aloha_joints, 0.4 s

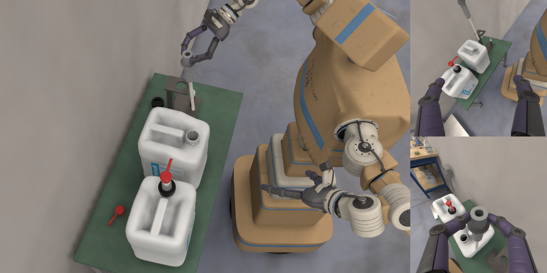R joints 125 24 -84 103 -63 -8 -130, 502 -33 1224, 68 49 -55, 59 -81 0, 26, tips 0 -21 146, 0 22 146. L joints 77 116 -25 128 -64 59 162, 240 360 1194, 45 -62 -64, -89 -39 -25, 126, tips 0 75 146, 0 -74 147. Torso joints 476. Base. Camera 494 761 2072, -4 -51 -86, -100 0 4
[1.348, 2.018, -0.435, 2.228, -1.124, 1.030, 2.835, 1.00, 0.000, 0.075, 0.146, 0.000, -0.074, 0.147, 2.177, 0.425, -1.460, 1.793, -1.107, -0.145, -2.270, 0.20, 0.000, -0.021, 0.146, 0.000, 0.022, 0.146, 0.476, 0.000, 0.000, 0.000]

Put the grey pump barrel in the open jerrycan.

[1.349, 2.017, -0.433, 2.231, -1.123, 1.030, 2.840, 1.00, 0.000, 0.075, 0.146, 0.000, -0.074, 0.147, 2.160, 0.236, -1.453, 1.683, -1.054, -0.164, -2.283, 0.09, 0.000, -0.011, 0.143, 0.000, 0.007, 0.142, 0.476, 0.000, 0.000, 0.000]
